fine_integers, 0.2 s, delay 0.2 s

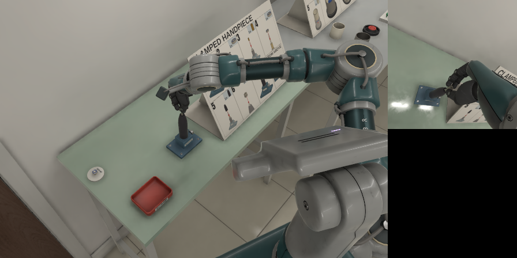R 580 -29 178, -1 0 -100, 99 11 -1, 4, tips 15 38 124, 24 56 125, 6 59 125, -10 43 56, -22 42 51. Base. Camera -31 193 864, 59 -25 -77, -42 -91 -3
57958,-2895,17838,-20972,-23335,50,397,1485,3818,12361,2369,5574,12498,640,5856,12499,-1026,4263,5617,-2195,4187,5111,0,0,0

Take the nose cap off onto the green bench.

61204,1086,18360,-22158,-22291,37,0,1486,4370,12177,2348,5364,12389,572,5440,12280,-1039,4295,5606,-2141,4116,5130,10,-16,0
